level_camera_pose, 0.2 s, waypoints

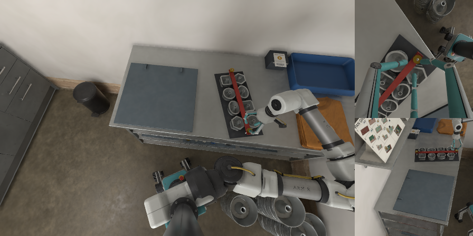R 414 823 270, 0 100 0, -97 0 -26, 42, tips 0 -28 199, 25 13 200, -23 15 199. Base. Camera 913, 0 93 36, 100 1 0
R604706318500600500403500474042t500500500i500500500m500500500 B500500500

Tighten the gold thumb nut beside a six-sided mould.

R602704332500600500426500432043m499499501
